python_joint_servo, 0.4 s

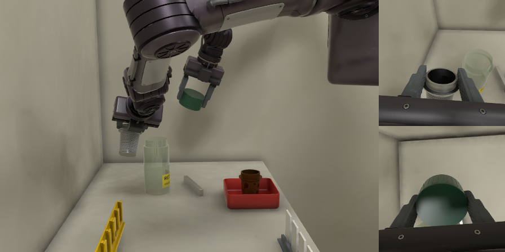R joints 117 40 -131 97 -51 -3 -160, 610 -233 238, 42 -1 -91, -74 -58 -34, 69. L joints 74 48 -101 98 -5 -12 -114, 625 57 203, 65 -59 -48, -74 -64 -21, 48. Torso joints 808. Base. Camera -86 1004 414, 49 -85 -18, -87 -49 -1
right.servo_j([2.049, 0.700, -2.290, 1.694, -0.882, -0.056, -2.795])
right.gripper.move(0.069)
left.servo_j([1.283, 0.845, -1.756, 1.718, -0.094, -0.212, -1.984])
left.gripper.move(0.048)
torso.move(0.808)
base.move(0.000, 0.000, 0.000)

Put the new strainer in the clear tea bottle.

right.servo_j([2.049, 0.699, -2.290, 1.693, -0.882, -0.056, -2.795])
right.gripper.move(0.059)
left.servo_j([1.111, 0.869, -1.735, 1.816, 0.291, -0.265, -2.042])
left.gripper.move(0.043)
